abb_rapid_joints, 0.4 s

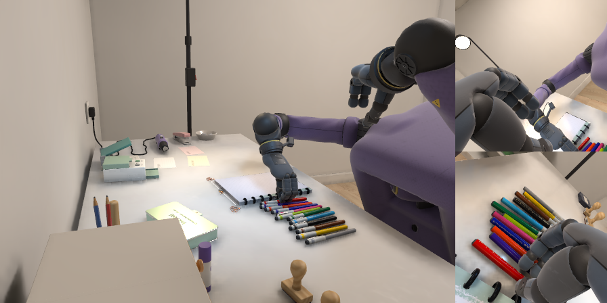R joints 114 47 -78 108 110 -68 -31, 568 -129 22, 1 0 -100, -1 100 0, 9, tips 17 28 106, 26 53 106, 7 53 106. L joints 120 33 -45 80 137 -87 -36, 557 123 292, -12 -50 -86, 23 83 -52, 38, tips 17 -14 105, 26 -67 106, 7 -67 106. Torso joints 39. Camera 974 611 379, -30 -91 -27, -95 31 2
T_ROB_R: MoveAbsJ [114.1,46.6,-77.9,107.9,110.4,-68.0,-31.1], vmax, fine, tool0;
T_ROB_R: g_MoveTo 9.4;
T_ROB_R: Set_thumb [16.7,27.6,105.5];
T_ROB_R: Set_index [26.3,52.6,106.0];
T_ROB_R: Set_middle [7.2,52.6,106.0];
T_ROB_L: MoveAbsJ [119.6,33.4,-44.8,80.4,136.9,-86.9,-36.3], vmax, fine, tool0;
T_ROB_L: g_MoveTo 37.6;
T_ROB_L: Set_thumb [16.6,-13.7,105.2];
T_ROB_L: Set_index [26.3,-66.8,106.4];
T_ROB_L: Set_middle [7.2,-66.8,106.4];
Set_torso [39.5];

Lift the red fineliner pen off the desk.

T_ROB_R: MoveAbsJ [113.6,46.5,-78.2,108.0,109.9,-67.6,-31.0], vmax, fine, tool0;
T_ROB_R: g_MoveTo 13.6;
T_ROB_R: Set_thumb [16.7,25.6,105.6];
T_ROB_R: Set_index [26.3,54.0,106.2];
T_ROB_R: Set_middle [7.2,55.1,106.1];
T_ROB_L: MoveAbsJ [119.6,33.4,-44.8,80.2,136.9,-87.0,-36.4], vmax, fine, tool0;
T_ROB_L: g_MoveTo 37.8;
T_ROB_L: Set_thumb [16.8,-13.5,105.2];
T_ROB_L: Set_index [26.3,-66.4,106.3];
T_ROB_L: Set_middle [7.2,-66.4,106.3];
